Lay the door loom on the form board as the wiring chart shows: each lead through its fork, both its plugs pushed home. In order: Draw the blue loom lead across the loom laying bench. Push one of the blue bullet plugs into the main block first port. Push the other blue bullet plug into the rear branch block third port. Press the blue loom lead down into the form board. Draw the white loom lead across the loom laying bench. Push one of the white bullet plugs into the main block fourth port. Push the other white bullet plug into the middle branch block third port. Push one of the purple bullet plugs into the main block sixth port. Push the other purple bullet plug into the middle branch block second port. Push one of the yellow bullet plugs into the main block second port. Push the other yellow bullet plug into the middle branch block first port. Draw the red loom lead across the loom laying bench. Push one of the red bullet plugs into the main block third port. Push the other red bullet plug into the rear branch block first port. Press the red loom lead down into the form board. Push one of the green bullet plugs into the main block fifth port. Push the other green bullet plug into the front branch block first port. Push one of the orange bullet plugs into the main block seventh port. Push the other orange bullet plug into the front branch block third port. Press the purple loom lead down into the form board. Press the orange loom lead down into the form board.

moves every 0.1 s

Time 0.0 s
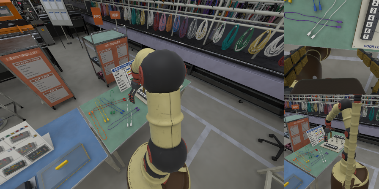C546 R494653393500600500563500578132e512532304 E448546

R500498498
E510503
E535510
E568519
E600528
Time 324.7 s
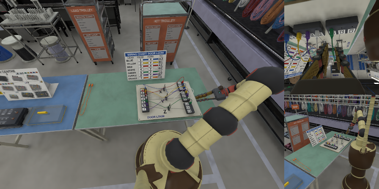C557 R618685362419559505493500400019e614570313 E487557

R458461513499497485500
R452473515500496480500
R451482515500495478500
R450488515500495477500
R450492515501495476500
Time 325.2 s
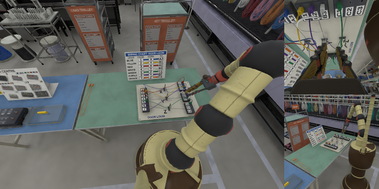C557 R596672370444583499501499400026e585544310 E487557

R450497516504496476500
R451501515507496478500
R462504511509498484500
R476504507509499491500
R491502503
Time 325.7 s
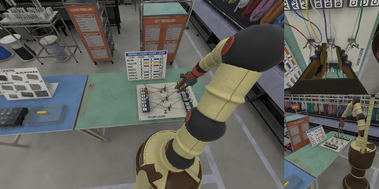C557 R577674377474596506507508401026e564533304 E487557

R498500500502500499500
hold
hold
hold
hold
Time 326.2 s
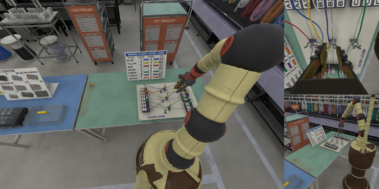C557 R575674377475597508507510401026e562533304 E487557

hold
R499499498
hold
hold
hold
B501504500
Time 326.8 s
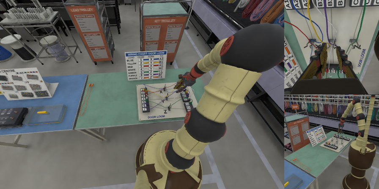C557 R575674377475597508507510401026e562533304 E487557

B502517500
B504532500
B506544500
B507547501
B505541501
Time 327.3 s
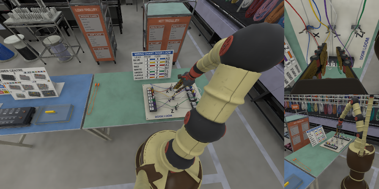C557 R575674377476597508507510401026e565533304 E487557

B503526500
hold
hold
hold
hold
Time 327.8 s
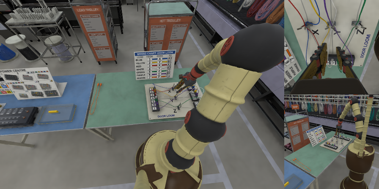C557 R575675377475596508507510401026e561533304 E487557

hold
hold
hold
hold
R492497501500498499493
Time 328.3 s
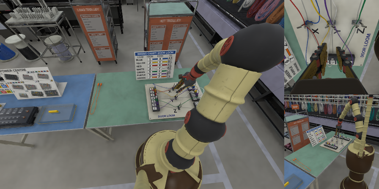C557 R575674377475597508507510401026e562533304 E487557

R481496503500495497500
R467494506499492495500
R456493508499489493500
R450492510500487492500
R449492510500487493500
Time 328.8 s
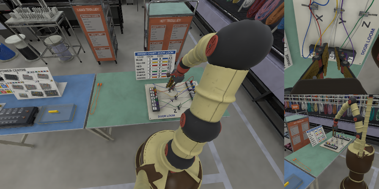C557 R556672382486599503525507404019e553532304 E487557

R449493510501487493500
R448494511501486493500
R446495511502486493500
R444495512502486493500
R443496512502485493500
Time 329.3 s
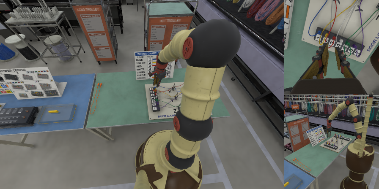C557 R529670389499600503549503413019e539532306 E487557

R443496512503485493500
R442497512504485494500
R441497513504485494500
R440498513505485494500
R439499514506485494500
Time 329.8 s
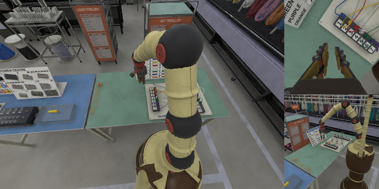C557 R499669396511599511571500429019e524536310 E487557

R438498514506485495500
R437498515506485496500
R437501514507485497500
R438504514507485497500
R441507513507486497500
